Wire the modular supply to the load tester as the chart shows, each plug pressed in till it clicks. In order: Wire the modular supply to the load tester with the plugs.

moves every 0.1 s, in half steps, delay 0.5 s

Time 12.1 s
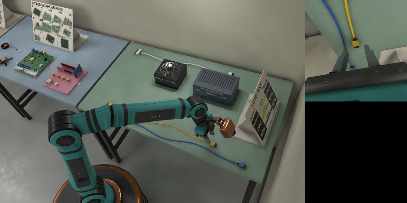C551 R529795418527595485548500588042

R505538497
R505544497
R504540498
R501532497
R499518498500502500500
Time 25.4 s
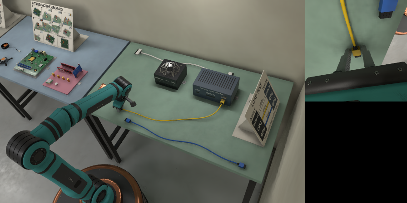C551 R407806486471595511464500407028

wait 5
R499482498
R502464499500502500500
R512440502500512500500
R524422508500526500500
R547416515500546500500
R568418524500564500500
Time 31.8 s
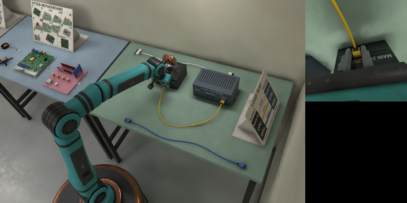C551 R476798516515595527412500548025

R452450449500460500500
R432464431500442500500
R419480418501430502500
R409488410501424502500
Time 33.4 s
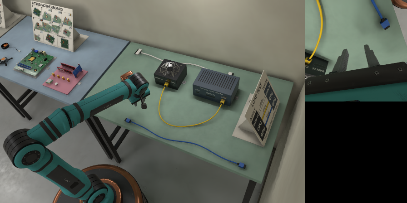C551 R436787475481595525422501438041

R485526483
R492514491
hold
hold
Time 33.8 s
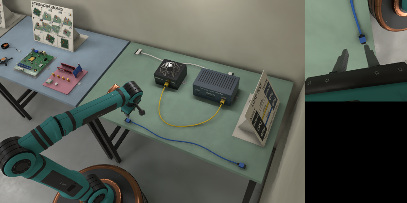C551 R425792464474595517448501415041

hold
R496512500
R493526504
R491538505500502500500
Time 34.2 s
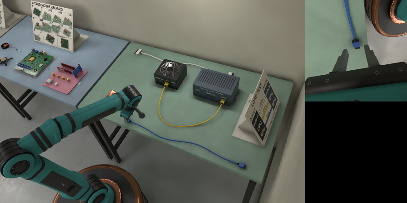C551 R423796462472595515453500412041

R490542503
R492540502
R494532501
R496520500
R497510499
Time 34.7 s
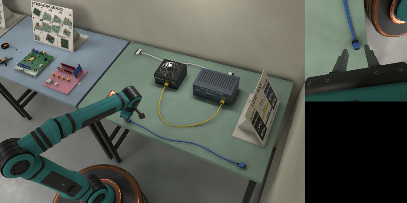C551 R422799462473595515453500412041

hold
R499500498500500500487
hold
hold
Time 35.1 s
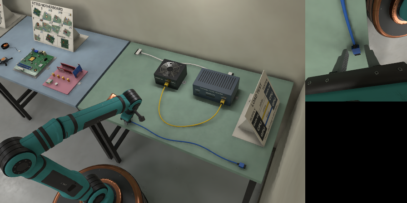C551 R421805463473595515452500412041

hold
R499498498499500498472
hold
hold
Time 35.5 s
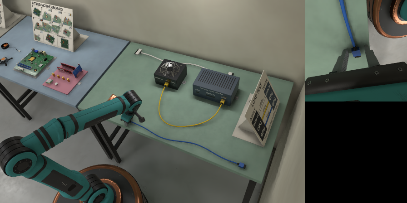C551 R421806463473595515452500412028

hold
hold
hold
R499482498
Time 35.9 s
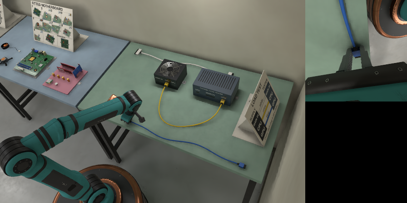C551 R421806462473595515452500412020

R499462498
R502436504500506500500
R508420510500512500500
R522408527500528500500
R534408543500542500500
R545418559500556500500
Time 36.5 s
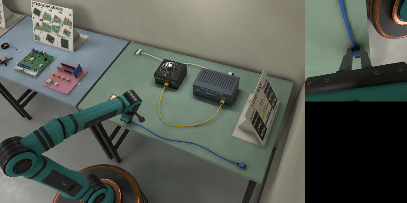C551 R421805462473595514452500412019

R549434571502564499500
R551452578502568499500
R555468581503568500500
R565482582503566500500
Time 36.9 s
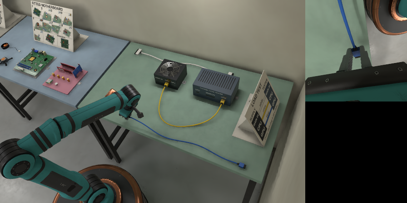C551 R423792465475595517444500417019

R575496580503566499500
R586506572501564498500
R594512565501564498500
R595514557501566498500
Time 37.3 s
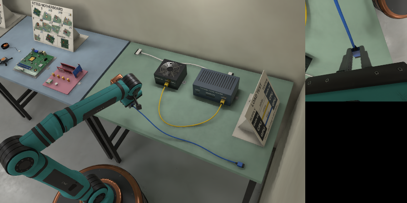C551 R431782476482595524419499441019

R595516551500568498500
R595520544500568498500
R597522538500568498500
R605526530500564498500
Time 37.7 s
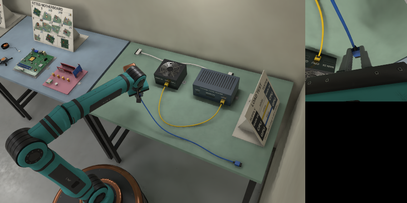C551 R444781489491595529403499474019

R608532526502560498500
R600540525501546498500
R583550525501534497500
R559550524499520498500
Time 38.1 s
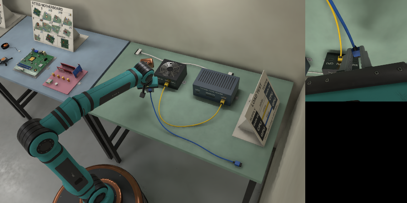C551 R459784497503595530401499512020

R537542520
R518526513499504498500
hold
hold
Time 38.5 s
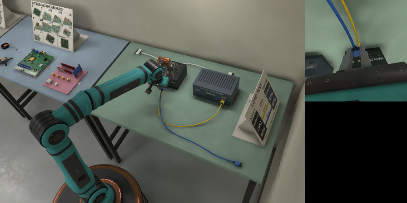C551 R476790502512595528409499542020

hold
hold
R503502505
R507506512
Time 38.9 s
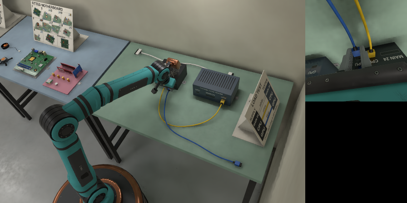C551 R482797506514595527412500548020

R509506516
R510502518
R509498516
R509496516
R509498516
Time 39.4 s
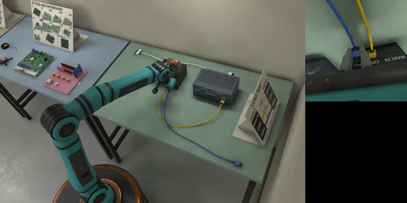C551 R483797507514595527412500548019

R510498518
R511498519
R511498519
R509500516
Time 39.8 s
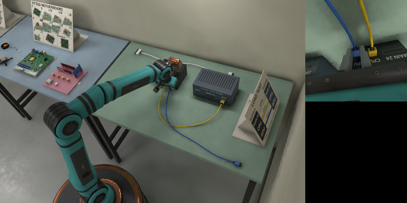C551 R484798510514595526412500548020

hold
hold
R502500504
R498500496
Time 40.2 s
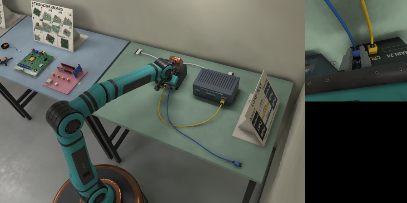C551 R485798511514596526412500548019

R497500495
R496500493
R496498493
hold
hold
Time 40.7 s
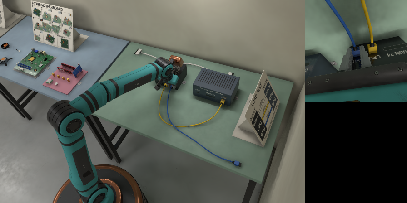C551 R485798512513596525412500548019

R496498493500500500510
R496498493500500500506
hold
hold
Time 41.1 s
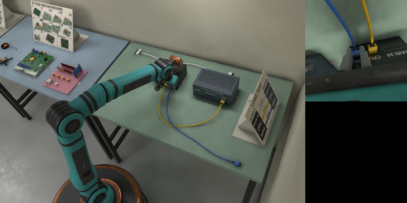C551 R485798512515595527412500548019

hold
hold
R496480497
R497462490500502500500
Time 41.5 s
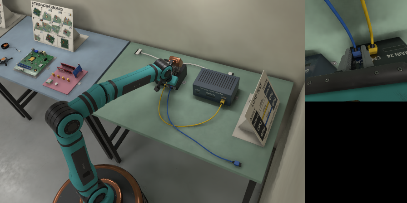C551 R485798511515595527412500548025

R505444472500508500500
R517440447500516500516
R539446414500530500500
R555458386500544500500
R568468362500554500500
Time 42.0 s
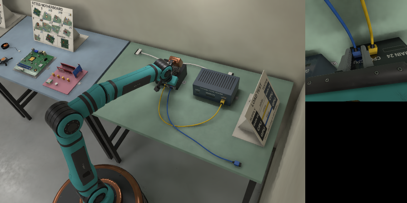C551 R485797511515595527412500548025

R575478354499558498500
R578484346499560498500
R579486346499560499500
R578488344498560499500
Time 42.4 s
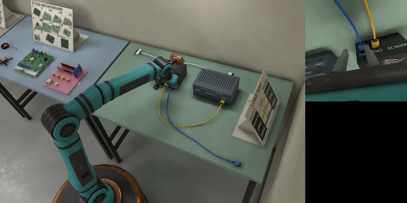C551 R488788502517595525418500557041

R577488344498560499500
R575490343498560499500
R576492344498560499500
R576494344498562499500
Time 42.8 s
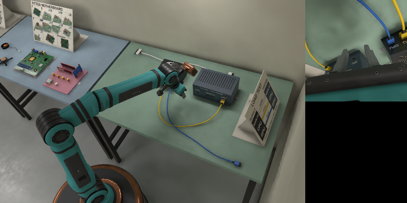C551 R501785479524595519440499580041

R577494345498562499500
R577490345498560500500
R578488344496560500500
R577482347496560498500
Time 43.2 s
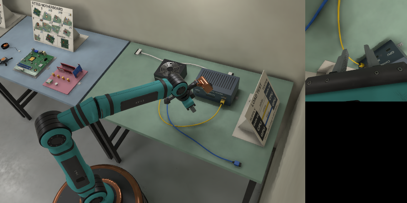C551 R513783454529595510469499595041

R575478352496558498500
R566480366498552498500
R556486385498544499500
R542500415497534499500
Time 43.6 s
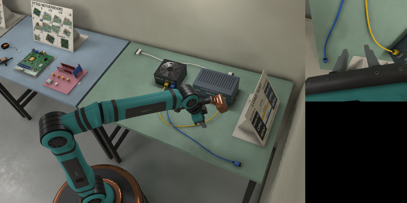C551 R526782429530595500503499600041

R529512441497522499500
R516512468497512499500
hold
R500502496500502500500
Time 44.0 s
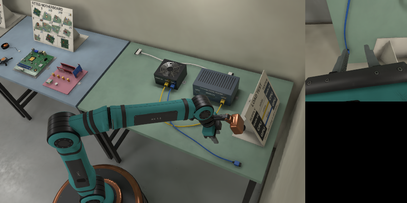C551 R538779406529595490534499594041

hold
hold
hold
R511506494
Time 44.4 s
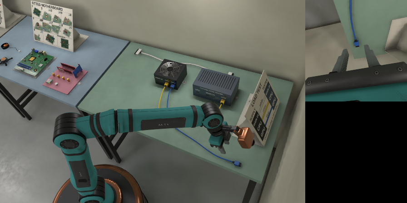C551 R543781396528595486545500589041

R526516484
R542536476
R549554472
R545572474
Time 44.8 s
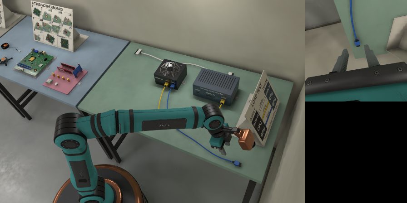C551 R543781396527595486546500589041

R538584478
R526584484
R515578490
R506560495
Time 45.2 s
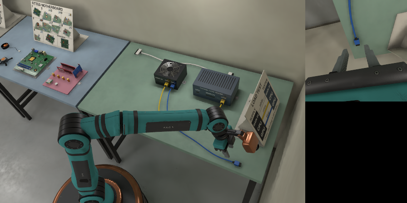C551 R549786393527595486546500589041

R501544497
R499524498
hold
hold
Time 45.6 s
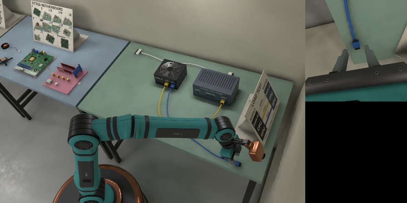C551 R554800390527595486546500589041

R498498501500500500487
hold
hold
hold
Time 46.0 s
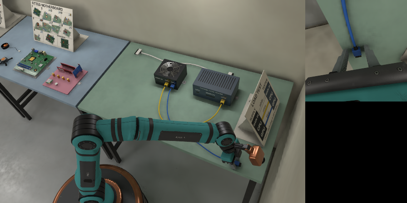C551 R555806389527595486546500589041

R498496501500500500472
hold
hold
hold
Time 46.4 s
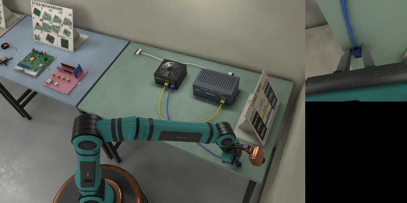C551 R555806390527595486546500589028

hold
hold
hold
hold
R496496502
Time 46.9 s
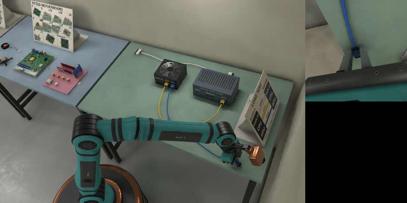C551 R555806390527595486546500589019

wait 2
R496480500
R494462501499498498500
R486438507499492498500
R476422519499484498500
R453412539498470496500
R430414562498456496500
R412428585499444494500
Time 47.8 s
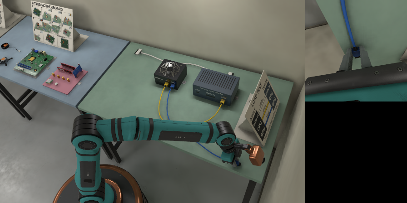C551 R554804390527595486546500589019

R407448603501440496500
R409474619501438498500
R415490630502440500500
R425502639502440500500
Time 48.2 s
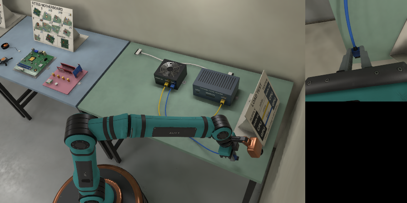C551 R549792395530595489533500595019

R436504646502440502500
R449500650502440502500
R460496653502440502500
R468494655501440502500
